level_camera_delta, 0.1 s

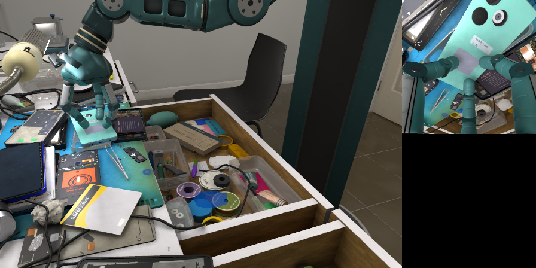R -227 292 592, 0 100 0, 83 0 56, 35, tips 0 -25 152, 22 13 153, -22 13 153. Camera 425, 1 48 88, 100 -1 0

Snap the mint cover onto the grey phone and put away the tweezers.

R512500484500484500490t500502500i498499500m502499500
